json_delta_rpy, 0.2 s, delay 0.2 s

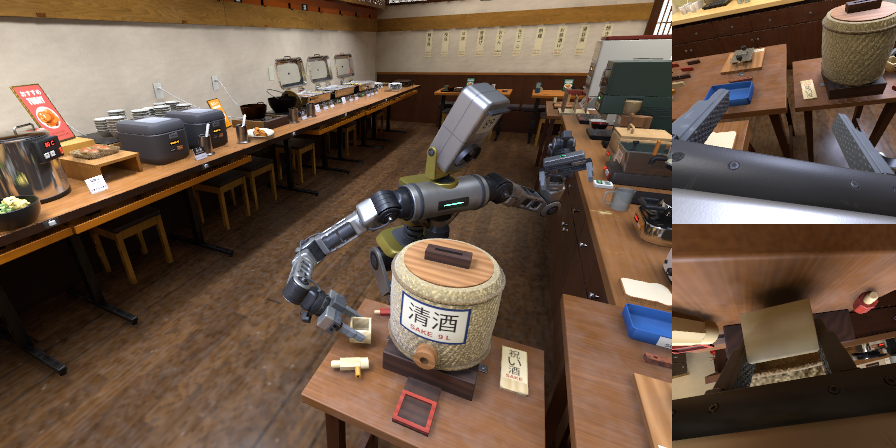R 319 -417 745, 35 74 -58, -90 43 0, 57. L 265 277 1057, 71 -64 -30, -70 -61 -37, 110. Base. Camera 1010 -701 1446, -85 27 -45, 32 95 -3

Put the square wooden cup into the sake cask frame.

{"right": {"position": {"x": 36.4, "y": -17.4, "z": 14.3}, "rotation": {"roll": 1.3, "pitch": -1.3, "yaw": -3.1}, "grip": 0.43}}
